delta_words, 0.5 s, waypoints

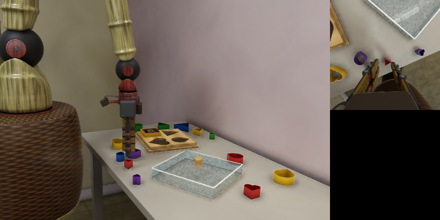R -121 376 1035, 0 100 1, 7 1 -100, 39. Base. Camera 446, 0 22 98, 100 -2 0

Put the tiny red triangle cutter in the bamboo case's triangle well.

R left 1 down 6 near 10 tipaway 0 B500500500
